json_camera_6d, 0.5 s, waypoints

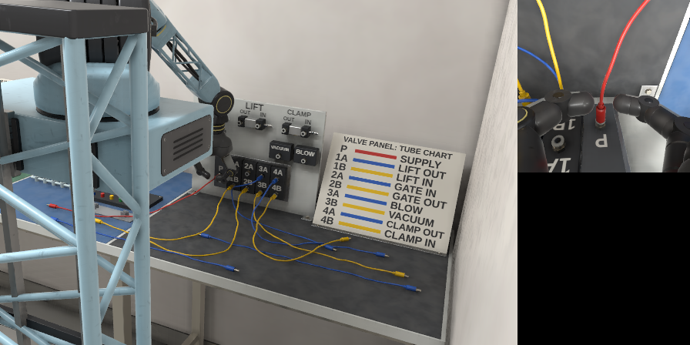R -149 21 1604, -8 85 51, -91 -28 32, 20, tips 0 -23 157, 30 125 157, 0 21 160, -30 125 157. Camera 1528, 6 -94 -34
{"arm": {"position": [-0.149, 0.021, 1.604], "rotation": [-0.411, 0.439, -0.799, -0.908, -0.276, 0.315], "gripper": 0.020, "thumb": [0.000, -0.023, 0.157], "index": [0.030, 0.125, 0.157], "middle": [0.000, 0.021, 0.160], "ring": [-0.030, 0.125, 0.157]}}

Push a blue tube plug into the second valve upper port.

{"arm": {"position": [-0.158, 0.000, 1.549], "rotation": [-0.175, 0.493, -0.852, -0.977, -0.193, 0.089], "gripper": 0.020, "thumb": [0.000, -0.023, 0.157], "index": [0.030, 0.125, 0.157], "middle": [0.000, 0.020, 0.160], "ring": [-0.030, 0.125, 0.157]}}
